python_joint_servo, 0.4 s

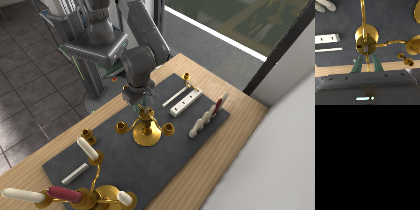R joints 38 49 67 0 65 -11, 485 -415 204, -2 1 -100, -45 -89 0, 30. Torso joints 468. Camera 649 -738 742, -16 54 -83, 94 33 4
arm.servo_j([0.660, 0.849, 1.171, -0.005, 1.139, -0.196])
arm.gripper.move(0.030)
torso.move(0.468)

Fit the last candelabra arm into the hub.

arm.servo_j([0.626, 0.807, 1.160, -0.005, 1.193, -0.162])
